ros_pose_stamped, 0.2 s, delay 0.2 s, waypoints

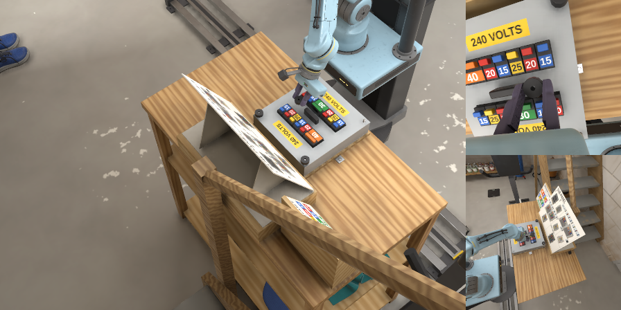R 477 209 118, 43 -1 -90, -1 -100 0, 27. Base. Camera 1253 1090 1613, -27 -47 -84, -81 59 -6
pose: {position: {x: 0.4768, y: 0.2093, z: 0.1184}, orientation: {x: 0.975, y: -0.007, z: 0.223, w: 0.001}}
gripper: {position: 0.0266}
base: {forward: 0.0000, left: 0.0000, turn_left: 0.000}

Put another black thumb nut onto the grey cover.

pose: {position: {x: 0.4442, y: 0.2604, z: 0.1161}, orientation: {x: 0.973, y: 0.035, z: 0.226, w: -0.011}}
gripper: {position: 0.0003}
base: {forward: -0.0001, left: 0.0006, turn_left: 0.000}
